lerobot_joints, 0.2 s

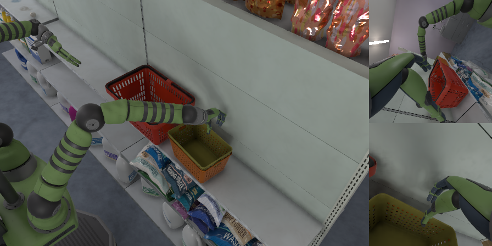R joints -24 40 -55 77 56 25 -52, 819 -404 561, 25 -2 -97, 96 -8 26, 50, tips 15 8 146, 23 73 143, 6 73 144. L joints -24 1 -44 101 -130 -81 36, 535 305 701, 53 -41 -74, 22 91 -35, 118, tips 15 28 141, 23 -110 144, 6 -110 144. Torso joints 461. Camera 28 -1091 1658, 46 52 -72, 74 -67 -1
{"right_j1.pos": -23.9, "right_j2.pos": 40.4, "right_j3.pos": -55.2, "right_j4.pos": 76.9, "right_j5.pos": 55.7, "right_j6.pos": 25.3, "right_j7.pos": -51.5, "right_grip.pos": 43, "right_thumb_x.pos": 14.8, "right_thumb_y.pos": 8.0, "right_thumb_z.pos": 146.2, "right_index_x.pos": 23.2, "right_index_y.pos": 73.3, "right_index_z.pos": 143.3, "right_middle_x.pos": 6.3, "right_middle_y.pos": 73.2, "right_middle_z.pos": 144.0, "left_j1.pos": -23.6, "left_j2.pos": 0.8, "left_j3.pos": -44.3, "left_j4.pos": 100.5, "left_j5.pos": -130.1, "left_j6.pos": -81.4, "left_j7.pos": 36.0, "left_grip.pos": 100, "left_thumb_x.pos": 15.1, "left_thumb_y.pos": 27.9, "left_thumb_z.pos": 140.8, "left_index_x.pos": 23.0, "left_index_y.pos": -110.1, "left_index_z.pos": 143.7, "left_middle_x.pos": 6.0, "left_middle_y.pos": -110.0, "left_middle_z.pos": 143.6, "t1.pos": 460.7}

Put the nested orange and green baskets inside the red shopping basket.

{"right_j1.pos": -21.9, "right_j2.pos": 40.2, "right_j3.pos": -51.8, "right_j4.pos": 78.8, "right_j5.pos": 57.6, "right_j6.pos": 22.3, "right_j7.pos": -55.1, "right_grip.pos": 35, "right_thumb_x.pos": 14.8, "right_thumb_y.pos": 12.0, "right_thumb_z.pos": 146.2, "right_index_x.pos": 23.2, "right_index_y.pos": 69.3, "right_index_z.pos": 143.3, "right_middle_x.pos": 6.3, "right_middle_y.pos": 68.2, "right_middle_z.pos": 143.0, "left_j1.pos": -23.5, "left_j2.pos": 0.8, "left_j3.pos": -44.3, "left_j4.pos": 100.5, "left_j5.pos": -130.1, "left_j6.pos": -81.4, "left_j7.pos": 36.1, "left_grip.pos": 100, "left_thumb_x.pos": 15.5, "left_thumb_y.pos": 28.5, "left_thumb_z.pos": 140.1, "left_index_x.pos": 23.0, "left_index_y.pos": -110.0, "left_index_z.pos": 143.6, "left_middle_x.pos": 5.9, "left_middle_y.pos": -110.2, "left_middle_z.pos": 143.6, "t1.pos": 460.7}
